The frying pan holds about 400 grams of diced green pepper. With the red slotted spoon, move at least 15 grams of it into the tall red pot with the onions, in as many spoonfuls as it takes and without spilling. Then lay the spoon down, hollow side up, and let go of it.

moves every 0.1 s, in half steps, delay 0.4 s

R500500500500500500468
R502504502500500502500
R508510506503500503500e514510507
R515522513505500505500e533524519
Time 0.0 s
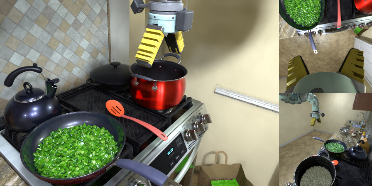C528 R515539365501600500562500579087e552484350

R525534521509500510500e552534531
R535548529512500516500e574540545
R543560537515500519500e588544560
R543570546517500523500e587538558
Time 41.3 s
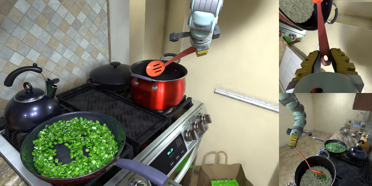C528 R555549436527560576482426565022e553486418

R469482472489532515500
R467482473489532515500
R465480473491532514500
R464478475491534514500
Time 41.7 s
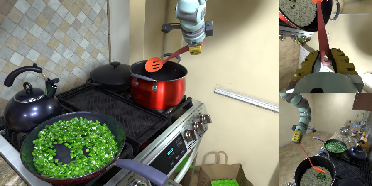C528 R550546428536568563508430571022e549481417

R462478476491534514500
R464478477491532514500
R462478476489530517500
R464484469490526521500
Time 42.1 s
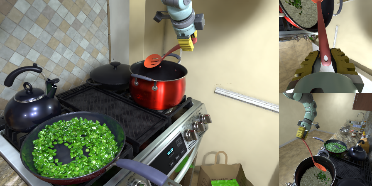C528 R542541422542577548533438571022e546477417

R467490462490522527500
R473502455491516533500
R480512447493508534500
R485518444493504534500
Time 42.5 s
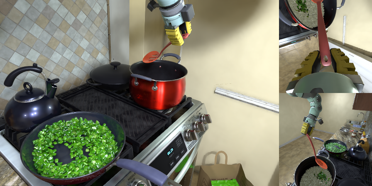C528 R534537416540586532556449566022e544474417

R482520440492504537500
R480522441492504539500
R478524437492504539500
R471518429490504535500e506520480
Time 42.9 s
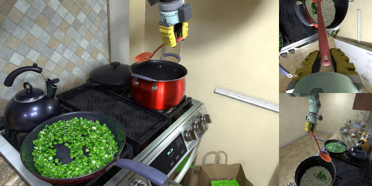C528 R529538405520595524571469563022e549475415

R470510423486504530500e495520477
R467492417482504520500e486516473
R464476414478502511500
R462466416476500501500
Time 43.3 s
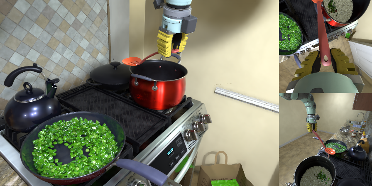C528 R524543391495598518579493561022e553480410

R465464420475500498500
R464462422476500495500
R466464424476500495500e459500464
R462464423475500498500
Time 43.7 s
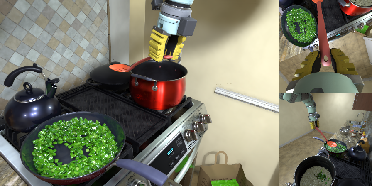C528 R516539373486599503580510559022e548482403

R463464426474500496500
R463464426474500496500
R464468430474500496500
R464470430475502498500
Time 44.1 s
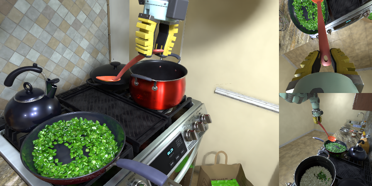C528 R508531356489598485581518556022e540483395

R465472434477502497500e464496469
R469474444479500499500e468494475
R474482457483500498500e477496481
R481486470487500499500
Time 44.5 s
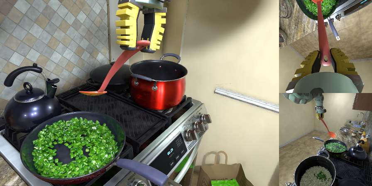C528 R500524341492594466582525551022e532483386

R490492482492500500500
R496498493
hold
hold
